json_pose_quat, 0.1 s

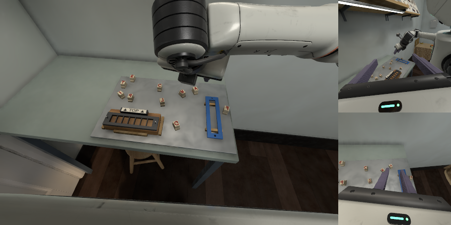R 478 -66 181, 63 -26 -73, -33 -94 5, 40. L 253 290 347, 55 -81 -18, -82 -57 6, 128. Base. Camera 143 4 443, 59 3 -80, 5 -100 0
{"right": {"position": [0.478, -0.066, 0.181], "rotation": [0.084, 0.919, -0.147, 0.356], "gripper": 0.040}, "left": {"position": [0.253, 0.290, 0.347], "rotation": [0.317, 0.689, -0.339, 0.556], "gripper": 0.128}, "base": [0.000, 0.000, 0.000]}

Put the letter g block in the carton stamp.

{"right": {"position": [0.466, -0.060, 0.164], "rotation": [0.102, 0.911, -0.221, 0.334], "gripper": 0.035}}
